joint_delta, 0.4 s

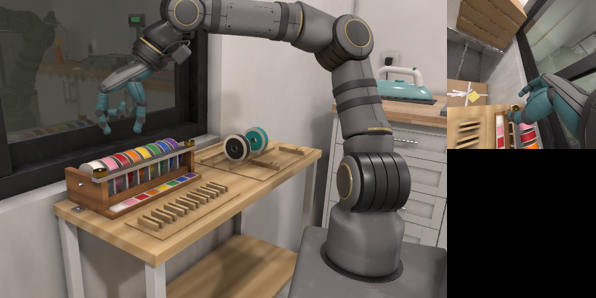R joints -113 -30 -76 94 -33 57 8, 476 141 169, 0 0 -100, 86 52 0, 23, tips 12 15 104, 13 64 105, 6 37 62. Torso joints 425. Base. Camera 127 659 322, 29 -91 -30, -95 -31 2

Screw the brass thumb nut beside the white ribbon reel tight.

done
